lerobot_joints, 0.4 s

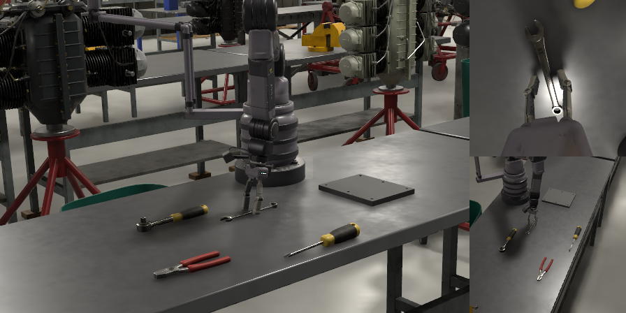R joints -4 60 133 -155 25 26, 324 -14 889, 17 -17 -97, -72 -70 -1, 34. Camera 2177 236 1502, -96 -15 -25, -14 99 -3
{"j1.pos": -3.7, "j2.pos": 60.3, "j3.pos": 133.2, "j4.pos": -155.2, "j5.pos": 24.8, "j6.pos": 26.0, "grip.pos": 37}

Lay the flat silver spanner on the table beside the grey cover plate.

{"j1.pos": -3.6, "j2.pos": 60.5, "j3.pos": 133.0, "j4.pos": -155.3, "j5.pos": 24.9, "j6.pos": 26.0, "grip.pos": 1}
